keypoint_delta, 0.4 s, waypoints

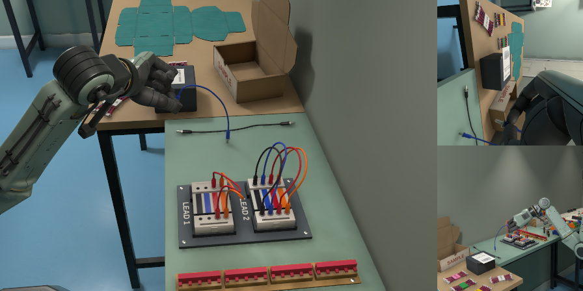R -78 476 722, 74 63 25, -30 -2 95, 0, tips 23 44 129, 25 65 131, 8 54 77, -13 51 68. Base. Camera 633, 0 64 77, 100 -1 0

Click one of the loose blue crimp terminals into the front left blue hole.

R498548419506491501503490509t501506497i501493496m500500500r500500499 B500500500
